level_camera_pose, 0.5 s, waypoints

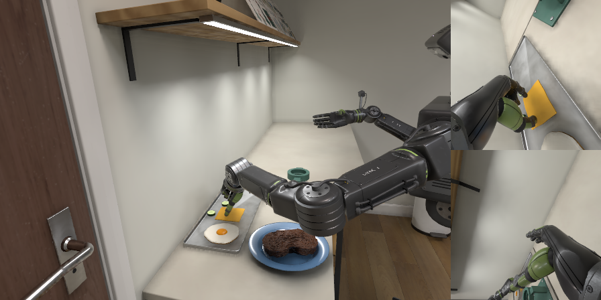R 440 265 1285, -80 -15 -58, -59 29 75, 96, tips 15 -12 123, 21 106 124, 4 106 125, -13 107 122, -28 104 102. L -17 486 889, -40 91 13, -27 1 -96, 28, tips 15 -17 125, 15 -77 126, 6 -43 75, -10 -40 67, -21 -39 60. Base. Camera 518, -2 30 96, 100 7 0
R610566571420485442441529575096t500500500i500500500m500500500r500500500l500500500 L496621472460591513473501404028t500500500i500500500m500500500r500500500l500500500 B500500500

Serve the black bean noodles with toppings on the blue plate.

L496627472460591513473501404028t500499500i500499500r500499500l500500499
